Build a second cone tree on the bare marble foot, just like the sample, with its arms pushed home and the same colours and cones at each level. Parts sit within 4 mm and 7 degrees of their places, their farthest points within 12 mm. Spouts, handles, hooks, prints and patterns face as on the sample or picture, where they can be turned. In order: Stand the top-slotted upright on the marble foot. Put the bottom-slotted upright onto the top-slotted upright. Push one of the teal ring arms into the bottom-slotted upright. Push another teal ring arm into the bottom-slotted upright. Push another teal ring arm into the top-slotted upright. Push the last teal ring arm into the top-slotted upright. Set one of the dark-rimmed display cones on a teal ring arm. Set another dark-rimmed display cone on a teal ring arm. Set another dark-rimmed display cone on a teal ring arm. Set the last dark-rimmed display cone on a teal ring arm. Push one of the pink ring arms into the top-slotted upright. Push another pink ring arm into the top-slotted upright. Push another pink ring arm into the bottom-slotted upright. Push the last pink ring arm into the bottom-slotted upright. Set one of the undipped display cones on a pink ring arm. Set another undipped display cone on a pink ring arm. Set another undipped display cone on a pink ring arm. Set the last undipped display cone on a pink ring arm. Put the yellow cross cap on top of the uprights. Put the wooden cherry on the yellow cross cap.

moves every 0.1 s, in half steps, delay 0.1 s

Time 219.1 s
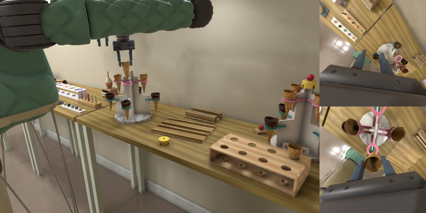C519 R451554580501600501598499521048e531491481 L410533648499600500599501486038e283480642

R500514496498500502500
R498532498498500504500
R498546498
R500556496500500502500
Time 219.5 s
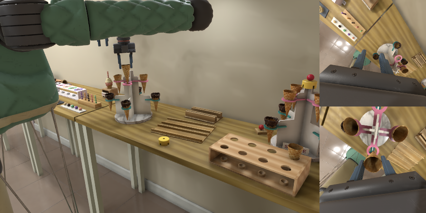C519 R451559580499600500598501521048e531494482 L410533647499600500599501486038e283480642

R500558496
R500552496
R500544498
R500530496 L500496496
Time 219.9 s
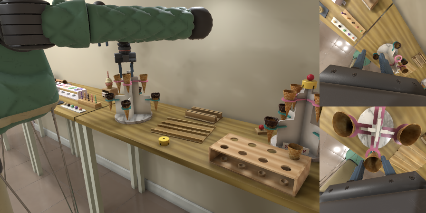C519 R451571580498600500598502521048e531501482 L410533648499600500599501486038e283480642

R498520496
R500508498e495504511
R500504498500500500516
hold
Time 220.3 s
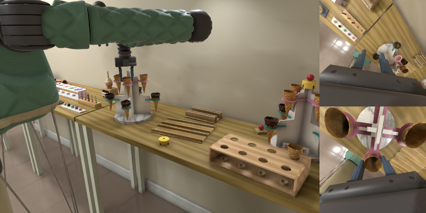C519 R451576580498600500598502521048e530504482 L410533647499600500599501486038e283480642

R500498496
hold
hold
hold
R500488496
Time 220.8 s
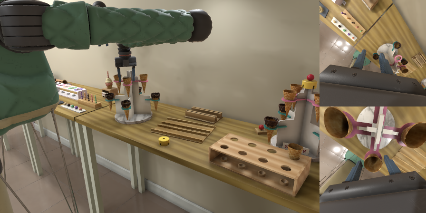C519 R451576580498600500598502521064e530504482 L410533647499600500599501486038e283481642

R500476496
R503458494
R507446489
R522446476
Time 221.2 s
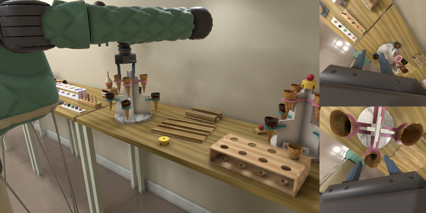C519 R452570580498600500598502521064e531501482 L410533648499600500599501486038e283481642

R542460460
R567484439
R581504426
R592516415e532506392
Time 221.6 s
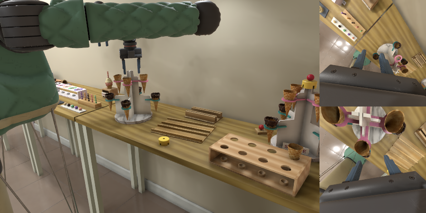C519 R462564570498600500598502521064e535497471 L410533648499600500599500485038e283481642

R592520415
R594520415
R590520415
R592518415e510510391
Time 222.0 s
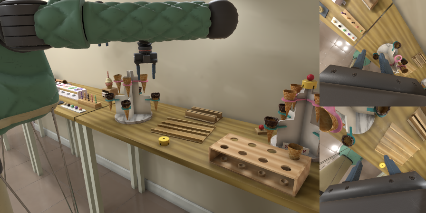C519 R482569553498600500598502522064e542499445 L410533647499600500599501486038e283480642

R592520415e505506389
R592520415e500508394
R596522412e494508398
R596520412500500498500e490508400
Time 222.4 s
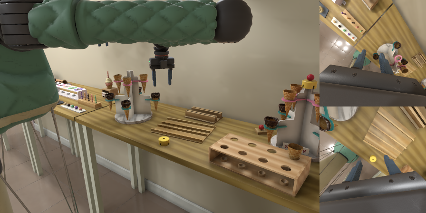C519 R502573536498600500598502522064e543500420 L410533647499600500599501486038e283480642

R594518415e487504407
R592520415e484510413
R594518415e482502413
R596522412
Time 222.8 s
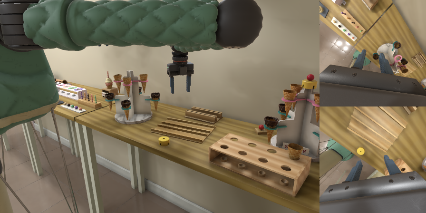C519 R522578518499600500598501522064e540501397 L410533647499600500599501485038e283480642

R596520412
R593518417
R592520415e479502444
R592520415e479500448
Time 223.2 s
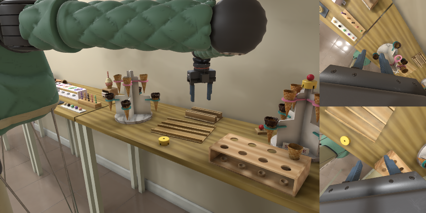C519 R542583500498600500598501522064e535502378 L410533647499600500599501486038e283481642

R592520415e480504454
R594520415e482508464
R593518417500500498500e485500469
R594520415
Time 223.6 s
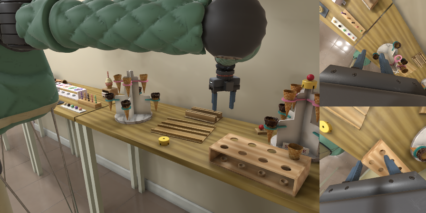C519 R563587483498600500598502522064e529502365 L410533647499600500599501486038e283480642

R593518417
R592520415
R591518417
R591518417
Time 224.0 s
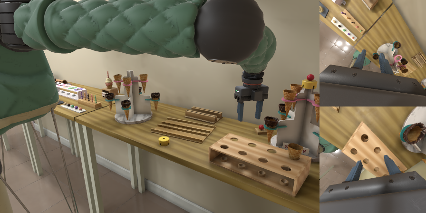C519 R583592465499600500598501522064e525502358 L410533647499600500599501486038e283480642

R591518417e502500504
R587518419
R583514426
R570512437
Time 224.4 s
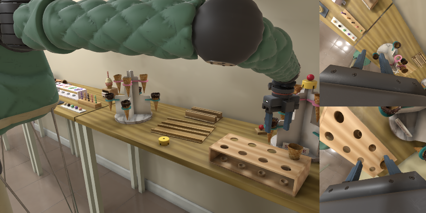C519 R602597448499600500598501522064e524502355 L410533647499600500599501486038e283480642

R548506455
R526502473
R511500487
R502496496
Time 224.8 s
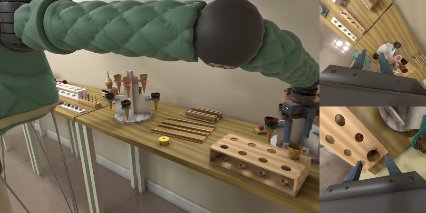C519 R612599439499600500598501522064e524504356 L410533647499600500599501486038e283480642

hold
hold
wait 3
R496496502
R494494505
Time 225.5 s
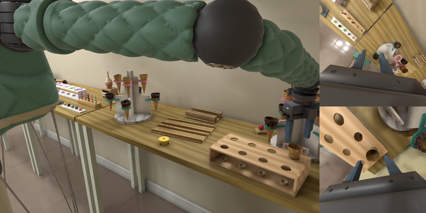C519 R613599439499600500598501522064e524504356 L410533647499600500599501486038e283480642

hold
hold
hold
R496504500500500498500
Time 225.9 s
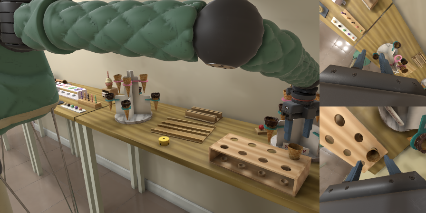C519 R612599439499600500598501522064e524504356 L410533647499600500599501486038e283480642

R496516500
R498528500
R498536500
R496540500
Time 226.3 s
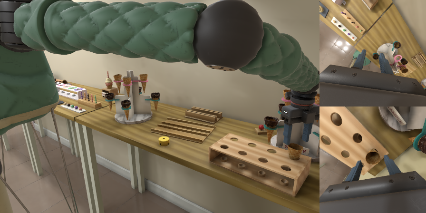C519 R612604439500600500598500521064e525505357 L410533647499600500599501486038e283480642

R496534500
R496522500
R496512498
R498504500
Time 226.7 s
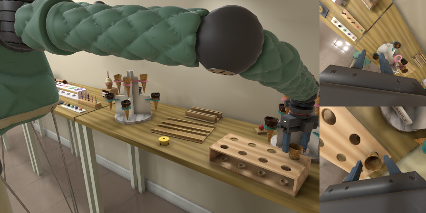C519 R612611439500600500598500522064e526507359 L410533647499600500599501486038e283480642

R498498500
hold
R498494500500500500481
hold
hold
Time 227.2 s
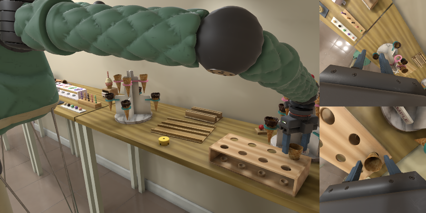C519 R612612439500600500598500522064e526507359 L410533647499600500599501486038e283480642

hold
R496496498
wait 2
R496486500
R496474500e509492515
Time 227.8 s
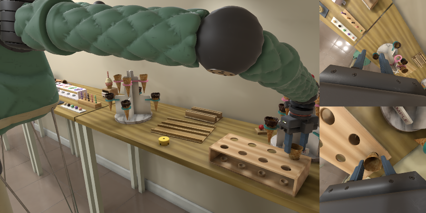C519 R612612439500600500598500522048e526507359 L410533647499600500599501486038e283480642

R496452500
R496434500
R496416500
R496408502
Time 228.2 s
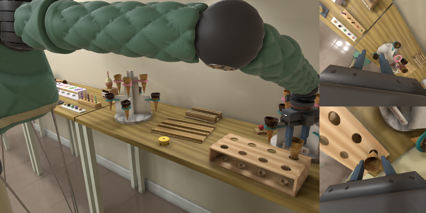C519 R612603439500600500598500521048e525504357 L410533647499600500599501485038e283480642

R493406509
R484412522
R472430545
R458442568
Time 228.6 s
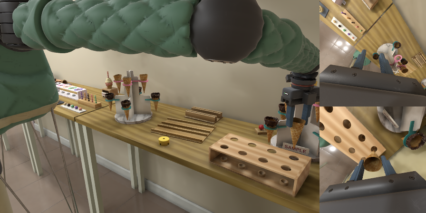C519 R611585441500600500598500522048e523501354 L410533647499600500599501486038e283480642

R444454592e526490542
R436460605e529492549
R432464609e531494555
R430466611e534494563
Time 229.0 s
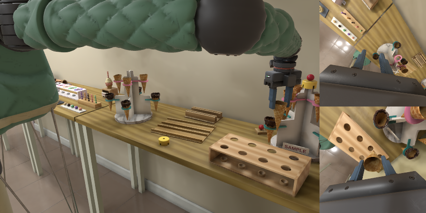C519 R601576459500600500598500522048e525499358 L410533647499600500599501486038e283480642

R432466609
R432466611
R432466609
R432466607e536494583
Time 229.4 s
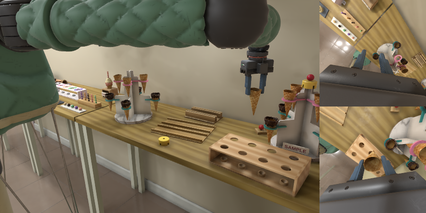C519 R587569482500600500598500522048e531497369 L410533647499600500599501485038e283480642

R432468609e533488589
R434466609e533490595
R434468607e529492598
R432466609e528492604
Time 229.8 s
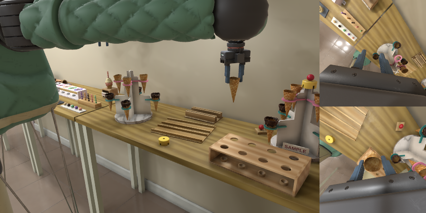C519 R573563505500600500598500522048e537495384 L410533647499600500599501486038e283480642

R432466609e524490604
R432464609
R432466607
R434468609
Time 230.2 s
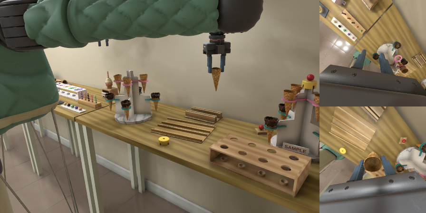C519 R559556529500600500598500522048e541492403 L410533647499600500599501486038e283480642

R436468607e507486620
R434468607 Le515498505
R436466605
R434464607
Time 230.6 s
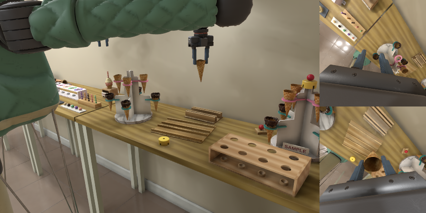C519 R545550552500600499598500521048e543488425 L410534648499600500599501486038e283481642

R434470605
R434466607
R432466607
R431472599
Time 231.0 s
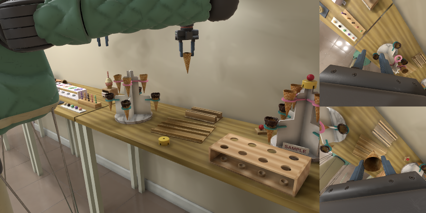C519 R531543575500600499598500522048e541485448 L410533648499600500599501486038e283480642

R422482590
R411492575
R397506560e467502596
R388518549e468510585
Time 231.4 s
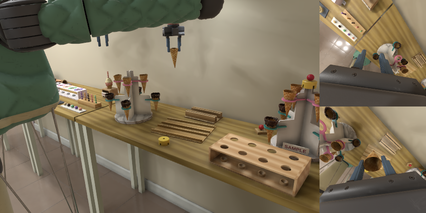C519 R515540595500600499598500522048e535484469 L410533648499600500599501486038e283480642

R384524543e466514584
R377528542e462524588
R383526539e460520584
R383528539e454522589
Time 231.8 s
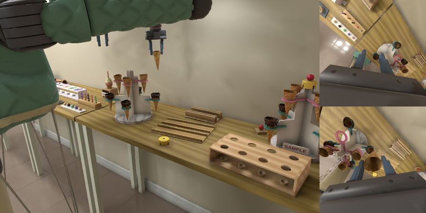C519 R490545606500600500598500522048e529484484 L410533647499600500599501486038e283480642

R385526539
R393522536
R412518528
R431514519
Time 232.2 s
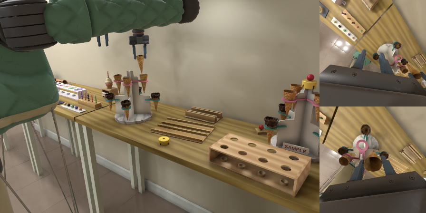C519 R466551615500600499598500522048e520487500 L410533648499600500599501486038e283480642

R461506510
R482500502
hold
R498498496
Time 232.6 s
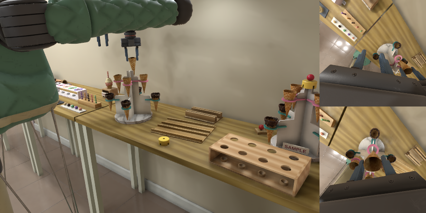C519 R456554618500600500598500522048e516488506 L410533648499600500599501485038e283479642

hold
hold
hold
hold
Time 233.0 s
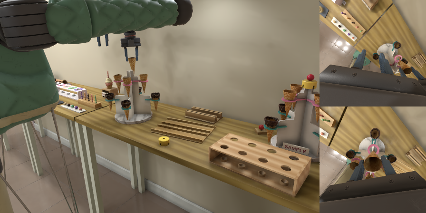C519 R456554618500600500598500522048e516489506 L410533648499600500599501486038e283480642

R501496494
R503496492
hold
hold
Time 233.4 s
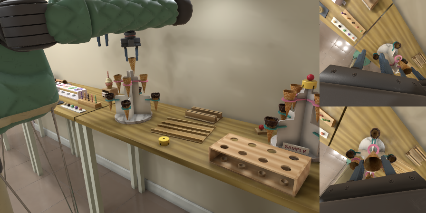C519 R456554618500600500598500522048e516489506 L410533648499600500599501486038e283480642

hold
hold
hold
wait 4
R500504496
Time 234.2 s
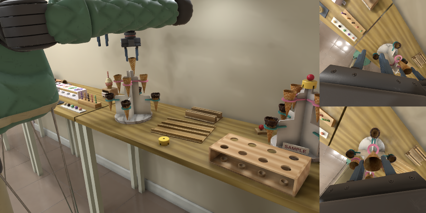C519 R456554618500600500598500522048e516489506 L410533648499600500599501486038e283480642

R500516496
R500532496500500502500
R502544496500500504500
R504556496500500504500
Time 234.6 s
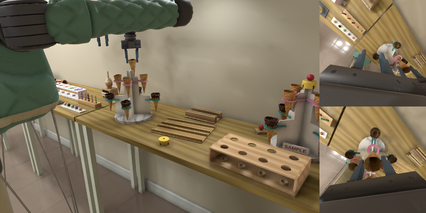C519 R456558617499600500598501522048e516491506 L410533648499600500599501486038e283480642

R502560496
R500552496
R498540496
R498530496
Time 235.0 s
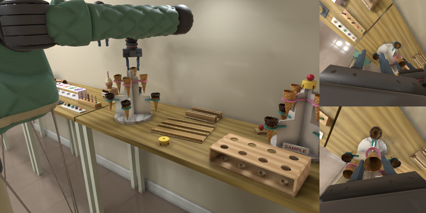C519 R457570617497600499598503522048e517498506 L410533648499600500599501486038e283480642

R500518496
R500510496
R500506496500500500516
hold
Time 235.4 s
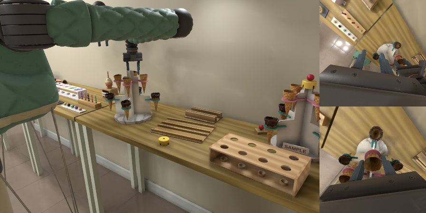C519 R457575618498600500598502522048e517501506 L410533648499600500599501486038e283480642

hold
hold
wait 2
R500486496
R500474496
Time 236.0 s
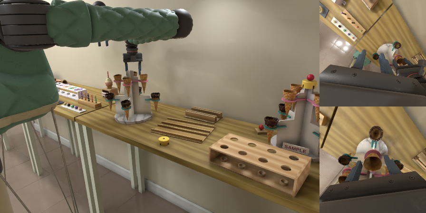C519 R457576617498600500598502522064e516501506 L410533648499600500599501486038e283480642

R503454494
R511440487
R528432473
R548436455
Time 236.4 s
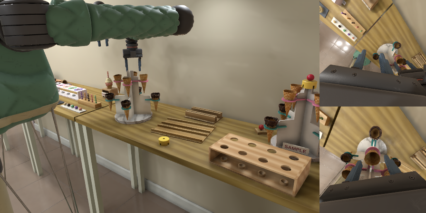C519 R458568617498600500598502522064e518497504 L410533648499600500599501486038e283480642

R570446433
R585460418500500500509
R582484408e544496417
R573502403e542502414
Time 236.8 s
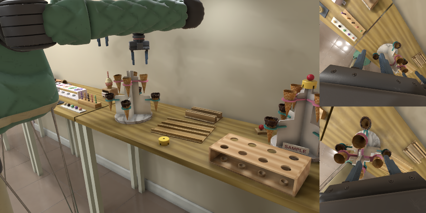C519 R471557605498600500598502522070e527492490 L410533647499600500599501486038e283479642

R553530401e534516418 Le513506505
R538552396
R524570395500500498500
R522574393500500498500
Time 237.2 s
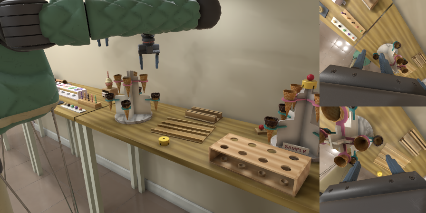C519 R483563584498600500598502522073e536493469 L410533647499600500599501486038e283480642

R520580390
R522578389
R522580389
R520578392e508536417
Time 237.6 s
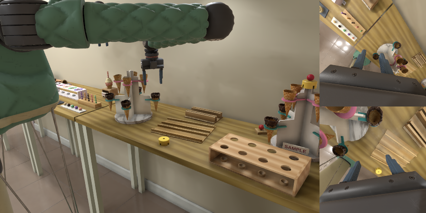C519 R488580562499600500598501522073e541501448 L410533648499600500599501486038e283480642

R520580392500500498500e506530415
R520576394
R520578392
R520576394
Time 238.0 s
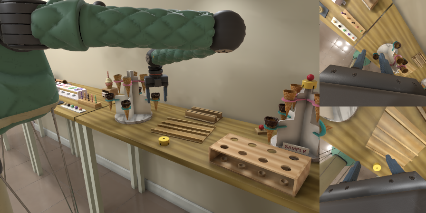C519 R493597539500600500598500522073e543508427 L410533647499600500599501485038e283480642

R520576396
R521574400500500498500e489524425
R516558418
R510542441
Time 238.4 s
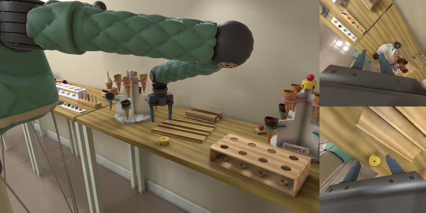C519 R497613518500600500598500522073e541514407 L410533647499600500599501486038e283480642

R507526463
R502512480
hold
hold
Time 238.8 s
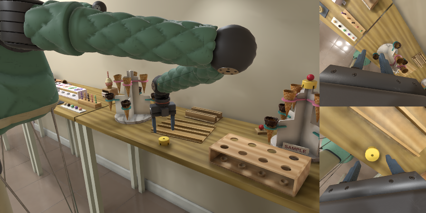C519 R499620509500600500598500522073e539516400 L410533647499600500599501486038e283480642

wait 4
R500498498
hold
hold
R500508498
